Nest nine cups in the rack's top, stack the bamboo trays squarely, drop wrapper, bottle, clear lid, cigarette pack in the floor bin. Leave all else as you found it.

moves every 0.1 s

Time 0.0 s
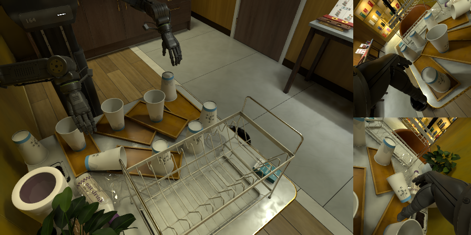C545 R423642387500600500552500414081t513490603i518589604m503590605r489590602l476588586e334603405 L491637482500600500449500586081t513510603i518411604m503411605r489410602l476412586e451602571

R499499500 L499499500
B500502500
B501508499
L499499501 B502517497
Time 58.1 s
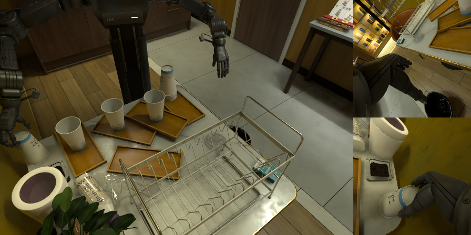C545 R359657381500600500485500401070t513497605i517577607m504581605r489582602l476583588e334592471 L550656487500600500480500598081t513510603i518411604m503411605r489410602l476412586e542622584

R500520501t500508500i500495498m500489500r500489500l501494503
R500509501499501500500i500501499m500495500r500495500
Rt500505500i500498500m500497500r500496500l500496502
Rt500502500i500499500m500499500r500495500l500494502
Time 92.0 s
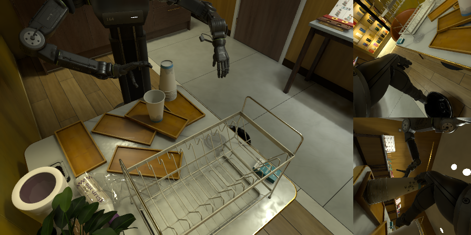C545 R460656474580546462560437549081t513481599i518597600m503598601r490598597l477593582e352608465 L550656487500600500480500598081t513510603i518411604m503411605r489410602l476412586e542621584

R481495483539506498500e483490504
R481495483539506498500e483491505
R481496482539506497500e482494507
R481497482539507497500
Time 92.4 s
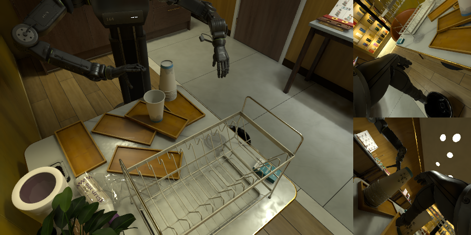C545 R454655468579558481561421510081t513481599i518597600m503598601r490598597l477593582e346605467 L550656487500600500480500598081t513510603i518411604m503411605r489410602l476412586e542621584

R481497482539507496500
R481497482539507495500
R481498482539506494500e487498507
R481498483539506493500e488498507
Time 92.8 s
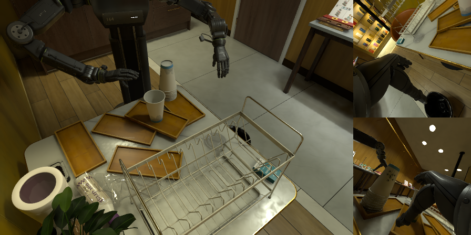C545 R447654462582558502555423469081t513481599i518597600m503598601r490598597l477593582e341603469 L550656487500600500480500598081t513510603i518411604m503411605r489410602l476412586e542621584

R480498482539507492500e491497505
R481498483539507491500e491499506
R481499483539507491500e490502508
R481499483538507490500
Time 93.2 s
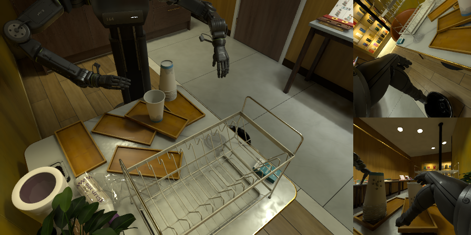C545 R441654457588544519544441432081t513481599i518597600m503598601r490598597l477593582e337602472 L550656487500600500480500598081t513510603i518411604m503411605r489410602l476412586e542621584

R480500483538507489500
R480500483537507488500
R481500484537506488500e492505508
R481500485537506487500e492505508
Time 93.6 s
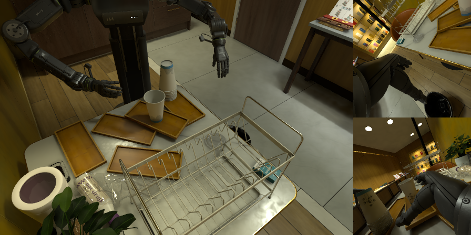C545 R435653451594521527532472410081t513481599i518597600m503598601r490598597l477593582e335603474 L550656487500600500480500598081t513510603i518411604m503411605r489410602l476412586e542621584

R482500487534506488500e494501505
R485500489528506489500e497499502
R490500492519504492500e498501502
R495499496510502496500e499501501
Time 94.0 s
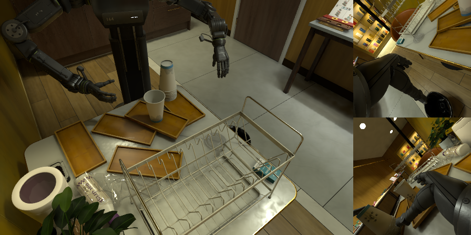C545 R430652447597501525525498403081t513481599i518597600m503598601r490598597l477593582e333603475 L550656487500600500480500598081t513510603i518411604m503411605r489410602l476412586e542621584

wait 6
R500500501
hold
hold
hold
B501498503
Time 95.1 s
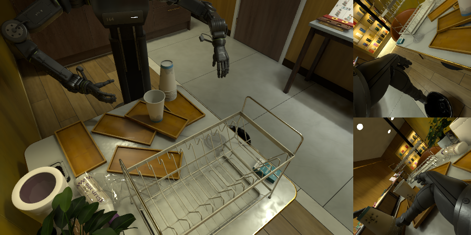C545 R430652447597501525525500403081t513481599i518597600m503598601r490598597l477593582e333603475 L550656487500600500480500598081t513510603i518411604m503411605r489410602l476412586e542621584

B503493510
B507486521
B510478532
B514470543
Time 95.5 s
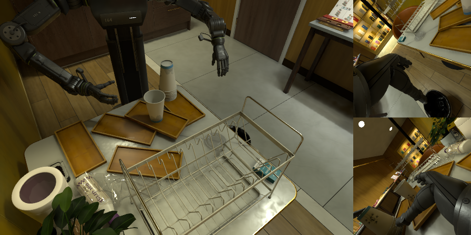C545 R433652444595501530530500405081t513481599i518597600m503598601r490598597l477593582e333603466 L550656491499600500474500597081t513510603i518411604m503411605r489410602l476412586e535621587

B517464552
B520459561
B523455567
B525451573
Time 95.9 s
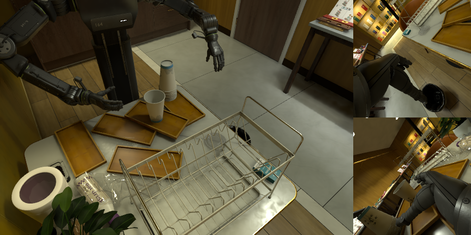C545 R438652434588501547547499412081t513481599i518597600m503598601r490598597l477593582e336603439 L545656501500600500458500591081t513510603i518411604m503411605r489410602l476412586e514621593

B526449576
B527447578
B528447579
B527448578
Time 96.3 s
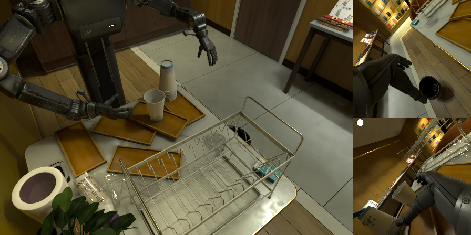C545 R447652423575500566566499425081t513481599i518597600m503598601r490598597l477593582e348603404 L536656513500600500438500578081t513510603i518411604m503411605r489410602l476412586e485621595

B526450575
B524453570
B522457564
B519462556
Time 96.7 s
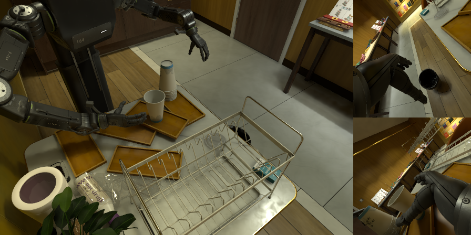C545 R459653414559500580580500441081t513481599i518597600m503598601r490598597l477593582e365603375 L526656521500600500423500563081t513510603i518411604m503411605r489410602l476412586e459621591

B516468548
B512475538
B508481528
B505489516
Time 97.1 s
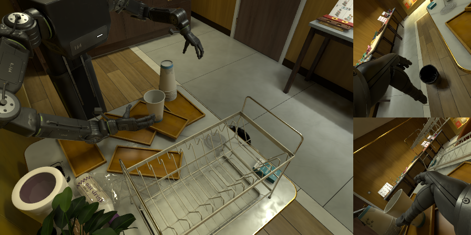C545 R466653411549500587587500451081t513481599i518597600m503598601r490598597l477593582e378603361 L520656525500600500416500553081t513510603i518411604m503411605r489410602l476412586e444621587

hold
hold
hold
hold
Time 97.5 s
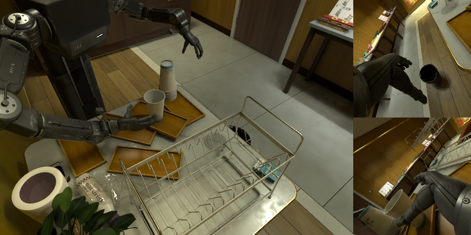C545 R467652412549501587587500451081t513481599i518597600m503598601r490598597l477593582e379603360 L520656526500600500415500553081t513510603i518411604m503411605r489410602l476412586e443621586

R499500499501500500500
hold
hold
R499499501
hold
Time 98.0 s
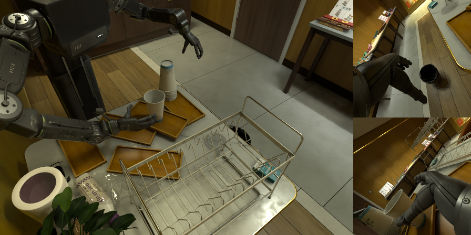C545 R467652411548500587587500452081t513481599i518597600m503598601r490598597l477593582e379603360 L520656526500600500415500553081t513510603i518411604m503411605r489410602l476412586e444621586

hold
hold
R506510497500492500500t500499499i500501499m500501499r500501500l499503497
R513520494500485500500
R517526493500480500500m500501500e539510511
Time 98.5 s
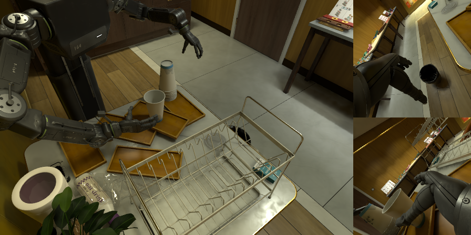C545 R468655411542500591591500458081t513481599i518598599m503598600r490599597l477594582e384604361 L519656526500600500415500553081t513510603i518411604m503411605r489410602l476412586e444621586

R517526494500480500500e536515514
R511518496499486500500e522513511
Re511510507
hold
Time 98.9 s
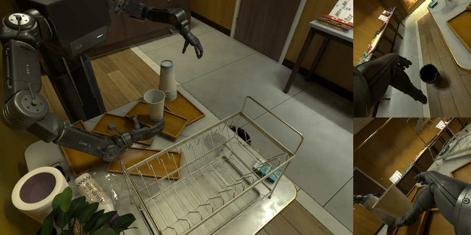C545 R473662409525500597597500475081t513481598i518598599m503599600r490599597l477594581e393608364 L520656526500600500415500553081t513510603i518411604m503411605r489410602l476412586e444621586

R499500500500499500500
hold
hold
hold
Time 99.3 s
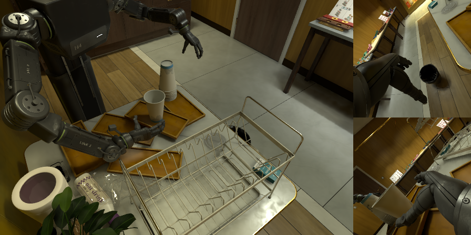C545 R473662409524500597597500476081t513481598i518598599m503599600r490599597l477594581e393608365 L520656526500600500415500553081t513510603i518411604m503411605r489410602l476412586e443621586

hold
R500499509500501500500t500504503i500496503m500495503r500495503l500497502
R503499518
R506499528t500504502i500496503
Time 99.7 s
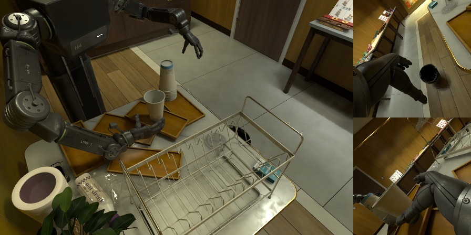C545 R473662413524500597597500476081t513484601i518595601m503595603r490595600l477590584e393609365 L520656526500600500415500553081t513510603i518411604m503411605r489410602l476412586e443621586

R508498534
R508499538l499501500
R508499538
R507499534l499501499
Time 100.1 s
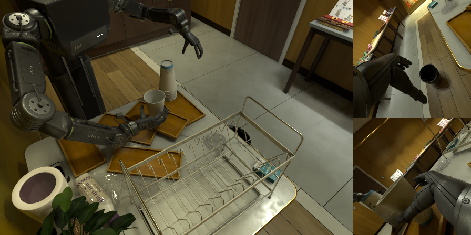C545 R477662425524500597597500476081t513485601i518593602m503594603r490594600l477590584e395612367 L520656526500600500415500553081t513510603i518411604m503411605r489410602l476412586e443621586

R505498526l500502499
R503498516
Rl500501499
hold
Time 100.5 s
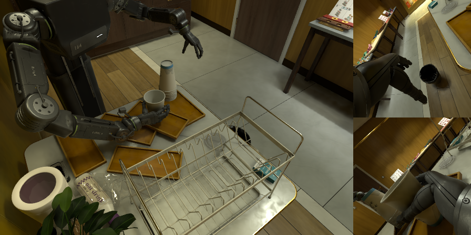C545 R478662431524500597597500476081t513485601i518593602m503594603r490594600l477591583e397614369 L520656526500600500415500553081t513510603i518411604m503411605r489410602l476412586e443621586

hold
Rt500503501i500495502m500497501r500497502l500497502
Rt500508503i500490503m500491502r500492502l500493505
Rt500511504i500487503m500488502r500487501l500491506
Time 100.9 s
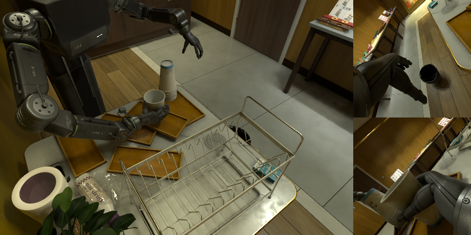C545 R478662431524500597597500476081t513490603i517586605m503588605r490588602l477587586e397615369 L520656526500600500415500553081t513510603i518411604m503411605r489410602l476412586e443621586

Rt500509502m500490501r500488500
Rt500507501i500495500r500495500l500493503
Rt500494498i500501500m500495500r500496500l500497501
Rt500504501i500498500m500499500r500496500l500497502
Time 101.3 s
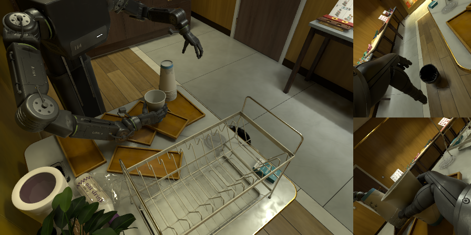C545 R478662431524500597597500476076t513492603i518582605m503579605r490578602l477579590e397614369 L520656526500600500415500553081t513510603i518411604m503411605r489410602l476412586e443621586

Rt500510502i500496501m500499500
Rt500517502i500492501m500498500r500497500l500497501
Rt500515502i500492501m500497500
Ri500491501m500496500r500496500
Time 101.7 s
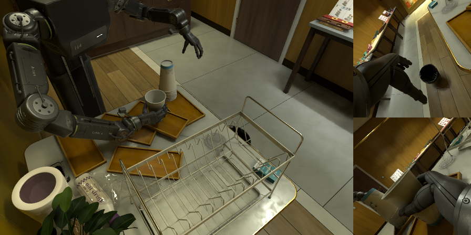C545 R478662431524500597597500476069t513498605i517580605m503578605r490576602l477575592e397614369 L520656526500600500415500553081t513510603i518411604m503411605r489410602l476412586e443621586

hold
Rt499512501r500496500
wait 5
Rt498511500i500493500m500497500r500496500l499501500
hold
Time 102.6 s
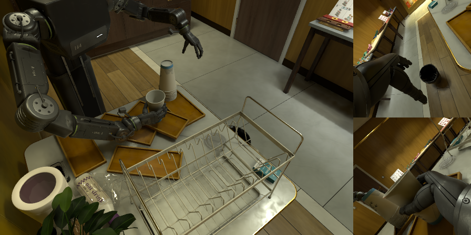C545 R478662431524500597597500476063t513501605i517577606m503576605r490574602l477574592e397614369 L520656526500600500415500553081t513510603i518411604m503411605r489410602l476412586e443621586

Rl500501500
Rr500496500
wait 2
R499486500498500498500
R499471500493500495500t499508501i500496501r500497500e493483489
R499457500483500487500t500507500m500499500r500498500e487477485
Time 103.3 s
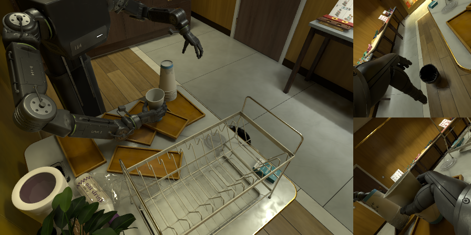C545 R478658431525502597597497475061t512502605i517576606m503575605r490573602l477575592e395612367 L520656526500600500415500553081t513510603i518411604m503411605r489410602l476412586e443621586

R498451501473500478500t500506500i500497500m501500500e483476484
R498450501465500472500t500508500i500496500m500499500r500497500
R498450501462500469500i500495500
R498451502461500469500t501509500m500497500r500498500
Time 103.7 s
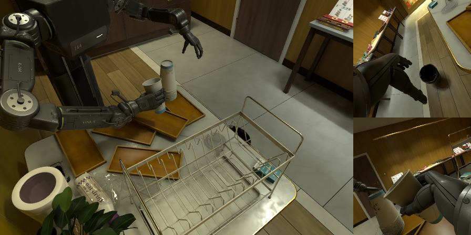C545 R478642431530529591591462483061t512502605i517576606m503575605r489573602l477575592e389605362 L520656526500600500415500553081t513510603i518411604m503411605r489410602l476412586e444621586

R497453503461499469500t501506500i500496500m500498500
R498457507461499469500t500505500i500497500m500499500r500499500
R499461511461500469500t500504500i500498500m500501500
R500468518461500468500t500503500i500499500
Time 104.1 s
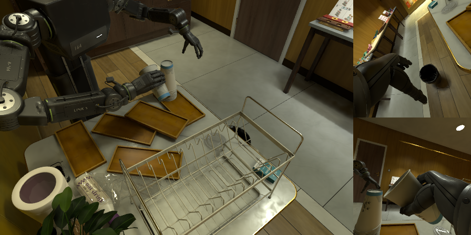C545 R478628432545554571571430509061t512502604i517575605m503575605r489573602l477575592e382604360 L520656526500600500415500553081t513510603i518411604m503411605r489410602l476412586e444621586

R501474523461500468500t500502500
R503482530461499468500i500499500
R506487534461500469500
R508493539462500469500t500502501i500499500
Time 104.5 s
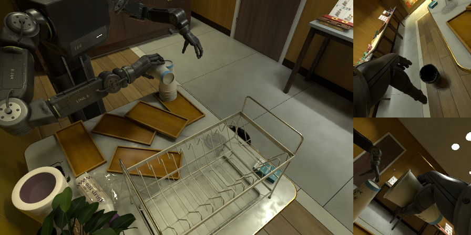C545 R480621441566561543542422546062t513501604i517576605m503575605r489573602l477575592e383617366 L520656526500600500415500553081t513510603i518411604m503411605r489410602l476412586e444621586

R509497542462501469500
R509500544461500469500
R508501545461500469500t500504500i500498500
R509502545461500469500t500509500i500495500m500498500r500498500
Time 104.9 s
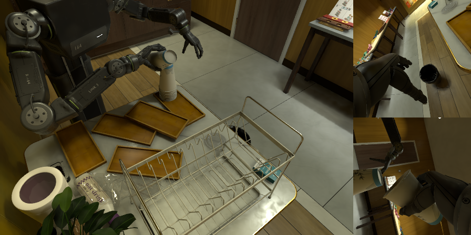C545 R485621455587546518516441579063t513500605i517576605m503575605r489573602l477575592e393628376 L520656526500600500415500553081t513510603i518411604m503411605r489410602l476412586e444621586

R509502545461500469500t500513500i500493500m500497499r500497500
R509502544462500469500t500511500i500495500r500498500
R508503542463500470500t500507500i500496500m500499500
R507506534470500476500t499505500i500497500m500500501r500499500
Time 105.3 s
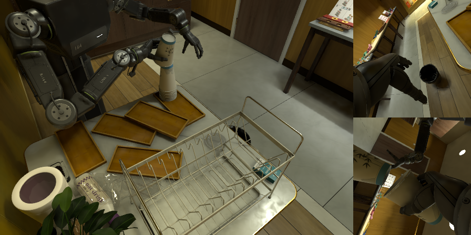C545 R489621470599516503501479598061t513502604i517576605m503574605r489573602l477575592e404632386 L520656526500600500415500553081t513510603i518411604m503411605r489410602l476412586e444621586

R504508525478500483500t499504500i500498500
R502507513487500490500t499503501
R500504506i500499501
Rt500502500m500500499
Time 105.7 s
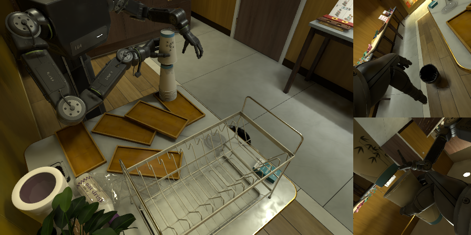C545 R490623476600500501499500600062t512501605i517576605m503575606r489573602l477575592e408633390 L520656526500600500415500553081t513510603i518411604m503411605r489410602l476412586e444621586

hold
Rt500506500i500495500m500499500r500498500
Rt500511501i500493500m500498500r501497500
Rt500508501i500496500m500499500r500499500
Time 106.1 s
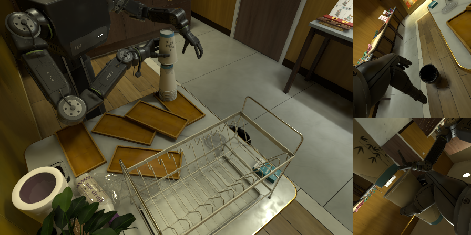C545 R490623476600500501499500600062t512501604i517575606m503575605r490573602l477575592e408633390 L520656526500600500415500553081t513510603i518411604m503411605r489410602l476412586e444621586

Rt500506500i500498500
Rt500504500
Rt500503500i500498500m500501500
R498499499i500499500
Rt500502500
hold
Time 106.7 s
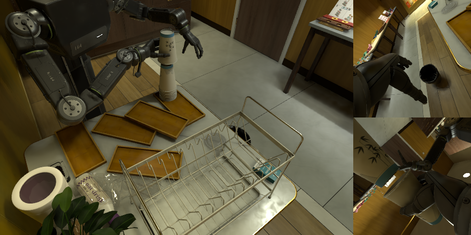C545 R490623476600500501499500600063t513501604i518576605m503575605r489573602l477575592e408633390 L520656526500600500415500553081t513510603i518411604m503411605r489410602l476412586e444621586

hold
R496511499498499498500i500499500
R494523499496498497500
R495537499
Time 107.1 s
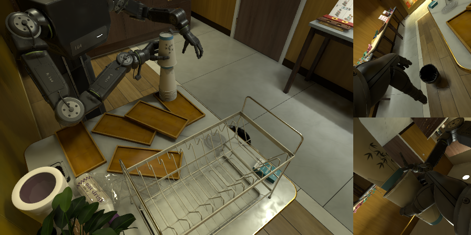C545 R489627476600498502498502600063t513500604i517577605m503576605r489573602l477575592e406635390 L520656526500600500415500553081t513510603i518411604m503411605r489410602l476412586e444621586

R497545499
R498551499499500500500
R498552500
R498548500r500499500
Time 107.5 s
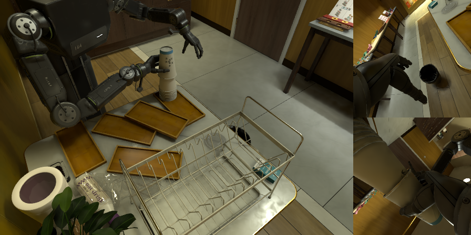C545 R489644476600498503497504600064t513500604i517577605m503576605r489573602l477575592e397643395 L520656526500600500415500553081t513510603i518411604m503411605r489410602l476412586e444621586

R498541500
R498533500
R498525500r500499500
R499516499t501503501r500499500
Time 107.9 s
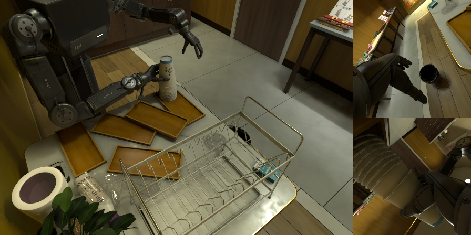C545 R489655476600498503497504600068t511498604i517579605m503577605r489575602l477575592e391649402 L520656526500600500415500553081t513510603i518411604m503411605r489410602l476412586e444621586

Rt502508501i500494501m500497500r501498500
R499503499t503514501i500491501m500496500r501497500
Rt502518501i500489501m500495500
hold
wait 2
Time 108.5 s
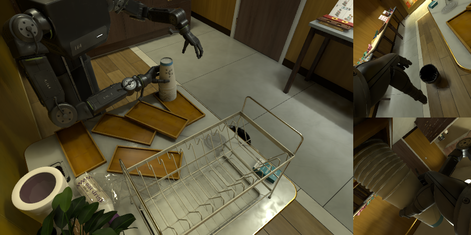C545 R489657476600498503498504600069t512497604i517579605m503577605r489576602l477575592e390650403 L520656526500600500415500553081t513510603i518411604m503411605r489410602l476412586e444621586

R505496493506500505500
R512492485513500511500
R522490473523500519500
R529492465530500526500
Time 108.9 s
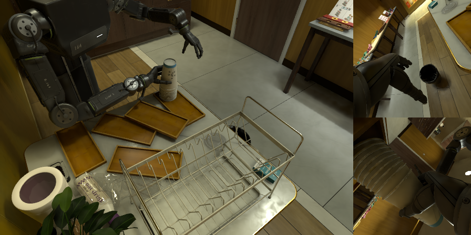C545 R493655472600509503498491600066t512499604i517578605m503576605r490575602l477575592e393647399 L520656526500600500415500553081t513510603i518411604m503411605r489410602l476412586e444621586

R534497459534500530500
R536504457536500532500t500512501i500494501m501498500r500501500l500502499
R535512459536500532500t500509501i501496501m501499500l500502499
R532518462535501530500t500507500i501496500m500498500r500499500l500499500
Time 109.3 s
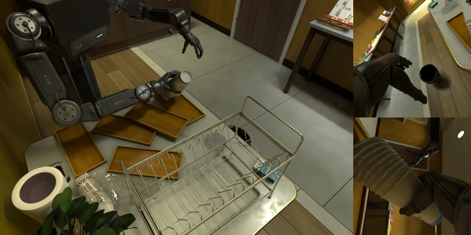C545 R505658458590541514508452587064t513501605i517578606m503576605r490576602l477576591e403637390 L520656526500600500415500553081t513510603i518411604m503411605r489410602l476412586e444621586

R528521466532501528500t500511500i500493500m500497500
R524524470529501526500t500513500i500492500r500499500l499503499
R519525475526500523500t500511500i500494500r500499500l499502499
R516526480523500521500t500504500i500497500m500499499
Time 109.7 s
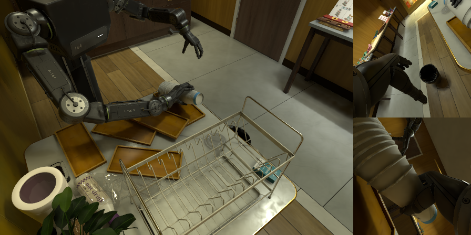C545 R513667448573560533528430565061t513502604i518576605m503575605r490575602l477574592e413629390 L520656526500600500415500553081t513510603i518411604m503411605r489410602l476412586e444621586

R512524484520500518500t500501500i500499500m500500499
R509521488517501515500l499503499
R505513492511501510500
R501505496506501506500
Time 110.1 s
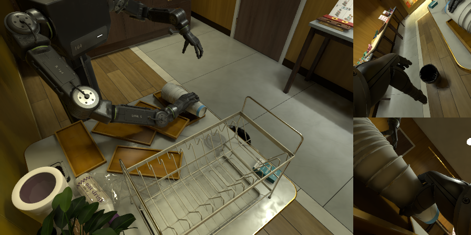C545 R517674444562564546542424549065t513499604i518577605m503576605r490575602l477574592e420628395 L520656526500600500415500553081t513510603i518411604m503411605r489410602l476412586e443621586

R500494498507500506500
R499486499512500510500
R500478498518500516500
R500472498522500520500
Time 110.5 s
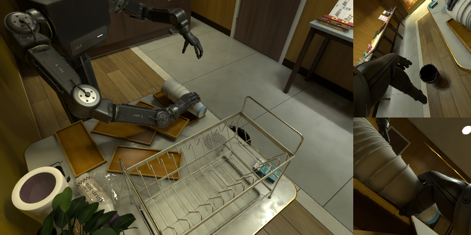C545 R517671444555564554551423539066t513499604i518578605m503576605r490575602l477574592e421625394 L520656526500600500415500553081t513510603i518411604m503411605r489410602l476412586e443621586

R500468498525500522500
R500465498526500523500
R500460498524500521500
R500453499520501517500
